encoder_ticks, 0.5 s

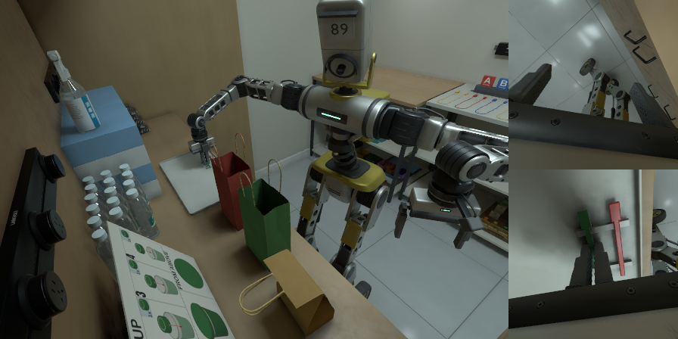R joints 105 89 -119 98 -92 77 -71, 354 -496 919, 0 0 -100, -99 17 0, 6. L joints 105 95 -86 125 -80 106 -119, 291 395 1072, 0 0 -100, 50 -87 0, 110. Torso joints 445. Base. Camera 818 458 1574, -50 -64 -57, -74 66 -9
3246,3060,695,3162,1003,2920,1237,6,3241,3130,1066,3466,1134,3251,692,110,445,0,0,2048

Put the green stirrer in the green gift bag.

3336,3020,783,3241,1047,3086,1346,0,3270,3131,1034,3467,1130,3250,692,110,447,0,0,2048
